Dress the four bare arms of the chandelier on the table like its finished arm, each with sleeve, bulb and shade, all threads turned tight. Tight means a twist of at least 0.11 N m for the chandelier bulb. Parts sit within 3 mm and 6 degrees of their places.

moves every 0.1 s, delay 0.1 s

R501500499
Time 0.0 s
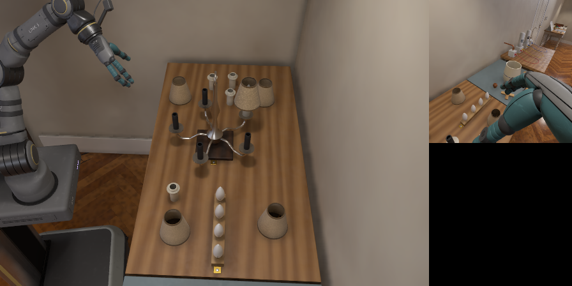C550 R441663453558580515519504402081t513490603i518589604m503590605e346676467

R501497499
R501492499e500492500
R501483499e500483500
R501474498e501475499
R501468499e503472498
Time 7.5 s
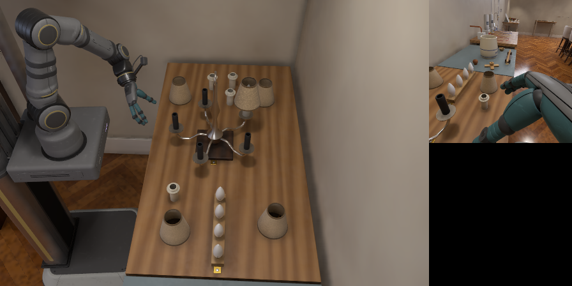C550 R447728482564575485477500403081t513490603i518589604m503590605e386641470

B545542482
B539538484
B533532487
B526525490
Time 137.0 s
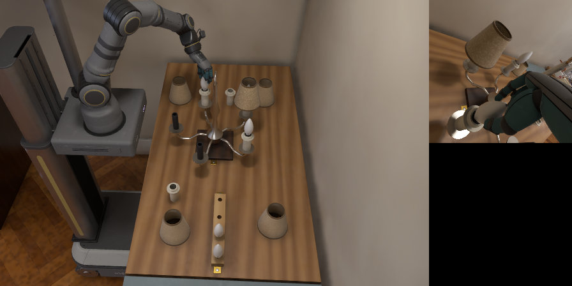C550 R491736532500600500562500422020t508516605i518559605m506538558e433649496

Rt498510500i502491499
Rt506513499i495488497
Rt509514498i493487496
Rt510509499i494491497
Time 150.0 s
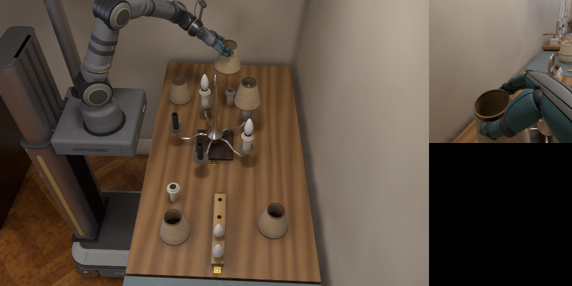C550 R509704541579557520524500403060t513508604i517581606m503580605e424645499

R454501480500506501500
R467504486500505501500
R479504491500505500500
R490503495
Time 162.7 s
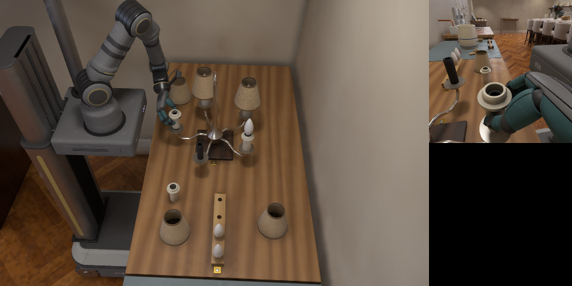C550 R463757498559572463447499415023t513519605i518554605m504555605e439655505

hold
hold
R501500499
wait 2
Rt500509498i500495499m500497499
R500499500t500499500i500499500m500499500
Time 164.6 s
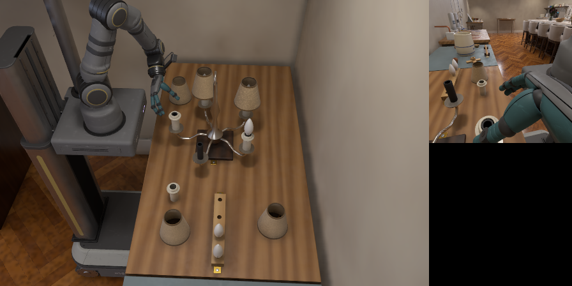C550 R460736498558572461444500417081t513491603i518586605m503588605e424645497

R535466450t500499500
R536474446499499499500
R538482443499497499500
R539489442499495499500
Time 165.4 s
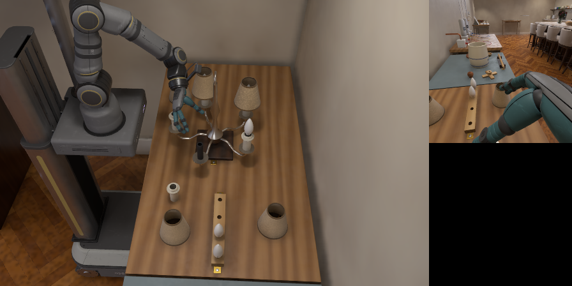C550 R485724462560572464448500415081t513489603i518586605m503590605e412640487

R543517445499494499500
R543521447500494499500
R544525449500494498500
R544528451500494498500
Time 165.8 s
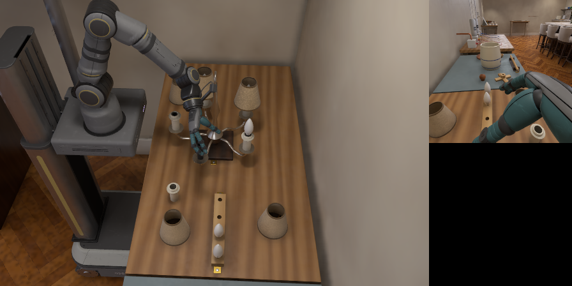C550 R499729444562571467454500411081t513489603i518586605m503590605e422643483

R545531454499495498500
R546534456499495498500
R546536459499496497500
R547539461499496497500
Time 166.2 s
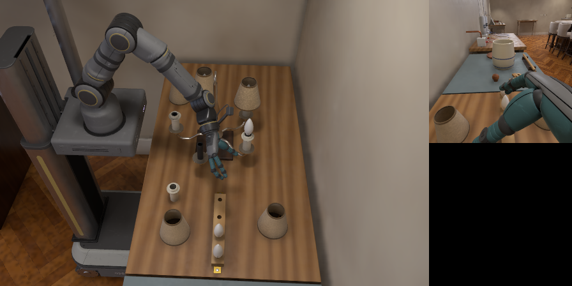C550 R514739428565569470459500409081t513489603i518586605m503590605e437650477

R547541464499497497500
R547542468499497497500
R543540473
R537536479499498498500
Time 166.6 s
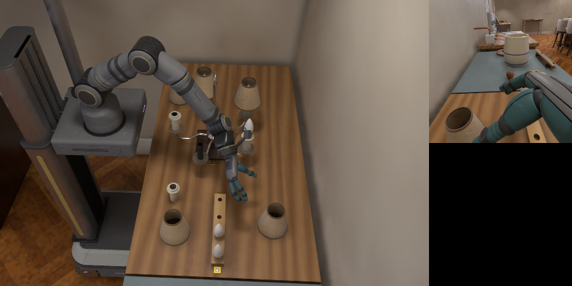C550 R528750417568567471461500408081t513489603i518586605m503590605e452664471

R528528487
R519520492500499498500
R510512497
hold
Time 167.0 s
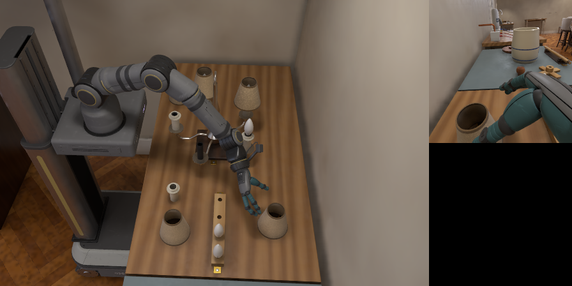C550 R539760411570566472462500407081t513489603i518586605m503590605e459677467

hold
hold
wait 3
R500500501
hold
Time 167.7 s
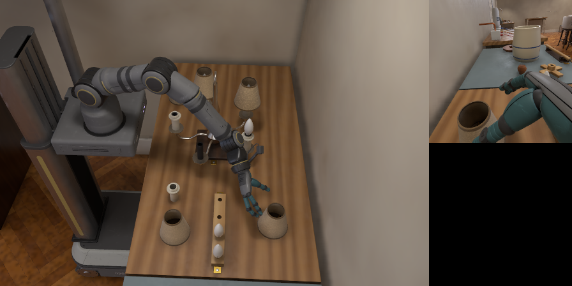C550 R539761411570565472463500407081t513489603i518586605m503590605e460679467

hold
hold
hold
R511510495t500505501i500497500m500495500
R522520492i500497500
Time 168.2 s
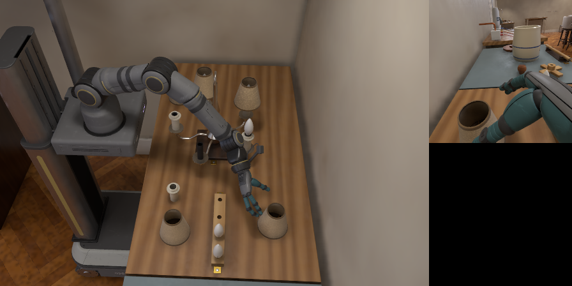C550 R539761411570565472463500407081t513489603i518586605m503590605e460679467

R528527489t500504501i500498500m500495500
R526524490t500507500i500501499m500495500
R518517492i500503498m500495500
R510510496t500505500i500504498m500495500
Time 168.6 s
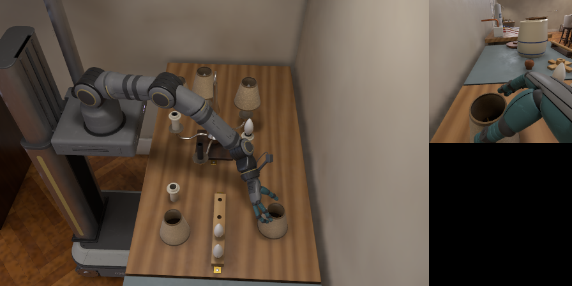C550 R548769408570566472463500407072t513497605i518579607m503583605e463691465

R505504498t500505500i500508498m500495500
R502501499t500506500m500495500
Rm500495500
Rt500502500m500495500
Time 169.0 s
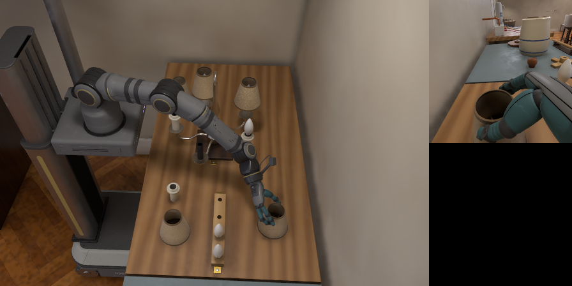C550 R550771407570566472463500407066t513503604i518585605m504578605e464697464

Rt500504500i500499500m500499500
Rt500508500i500495501m500498500
Rt500510500
Rt500510500i500495501m500495500
Rm500493500
Rt499507500
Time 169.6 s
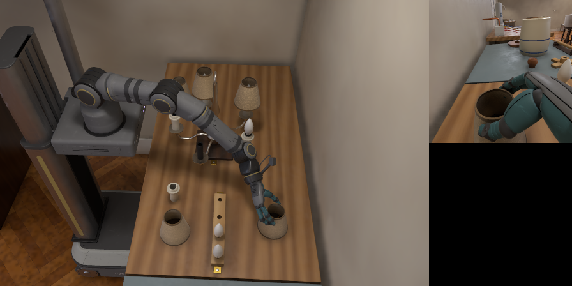C550 R550771407570565472463500407062t514506604i517581606m504579605e464697464

hold
R500499500
R500494500
R499487501
R499474506500502500500
R497463512500505500500
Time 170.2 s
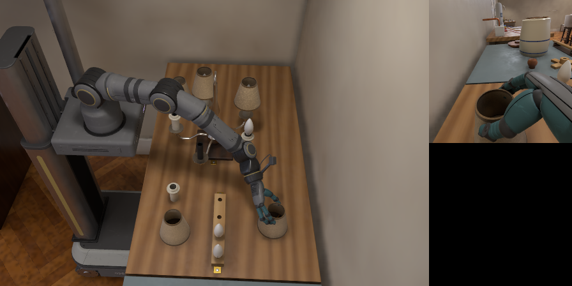C550 R550769407570565472463500407061t513506604i517580606m503578605e464695464

R497451522500508500500
R495443529500510500500
R495439534500511500500
R495438537500512501500
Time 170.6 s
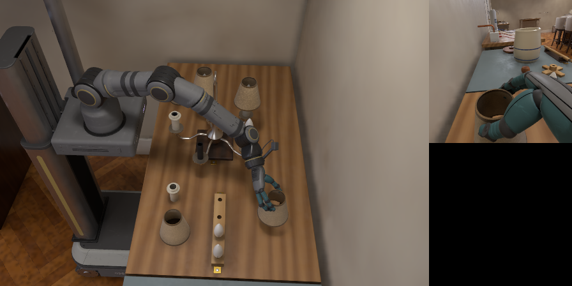C550 R549755413568565467456500410061t513506604i517580606m503578605e462685467

R495438538500512501500
R495438539500512500500
R494439540500512500500
R493441542500512500500
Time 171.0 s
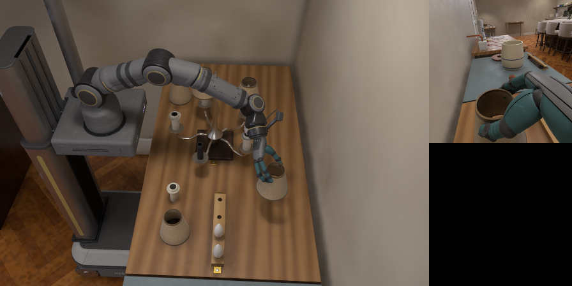C550 R547734425563565458444500417061t513506604i517580607m503578605e459674473

R492443545500512500500
R490446547500512500500
R486452551500512500500
R482459555500511500500
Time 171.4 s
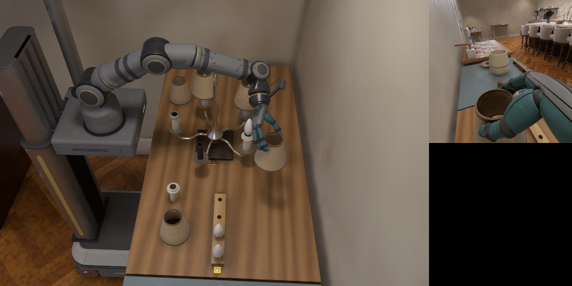C550 R544715440557565450433500425061t513506604i517580607m503578605e457670480

R478470559500509500500
R475481561500508500500
R474493557500506500500
R476501549500505500500
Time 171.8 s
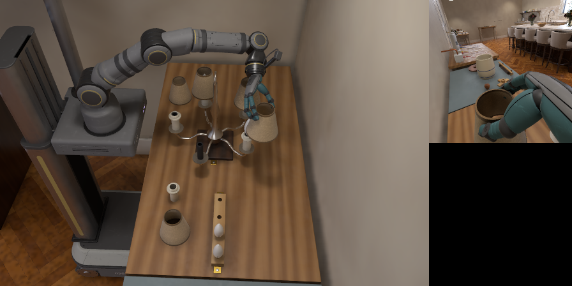C550 R537703459551565444426500433061t513506604i517580607m503578605e456668488

R481506535500504500500
R488507522500503501500
R494505510
R498503504
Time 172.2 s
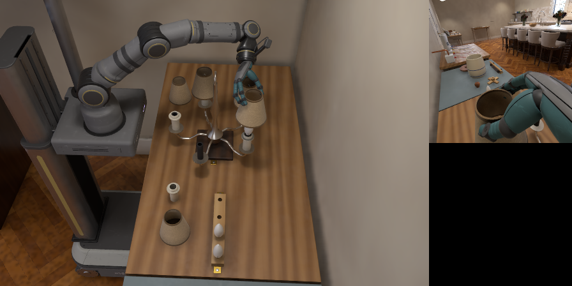C550 R531704472548565441422500437061t513506604i517580607m503578605e454666493

R499500500500501500500
hold
hold
R500500499
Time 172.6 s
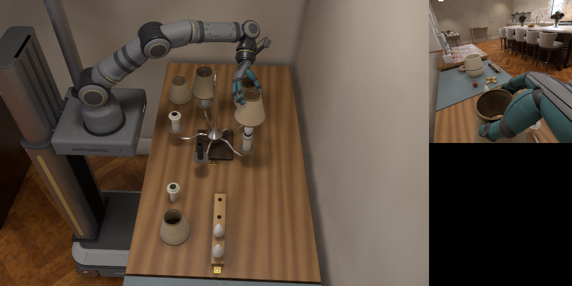C550 R530705474547565440422500438061t513506604i517580607m503578605e454667493

hold
hold
hold
hold
R501505499
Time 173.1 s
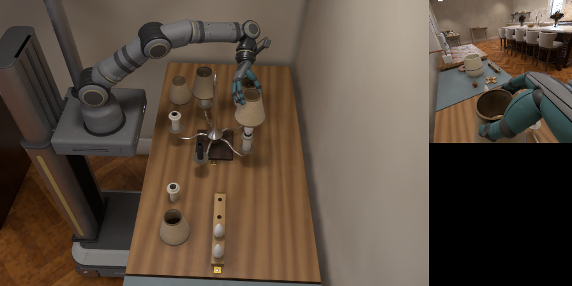C550 R530705474547565440421500438061t513506604i517580607m503578605e454667493

R501512499
R501520499
R501526499
R500532499
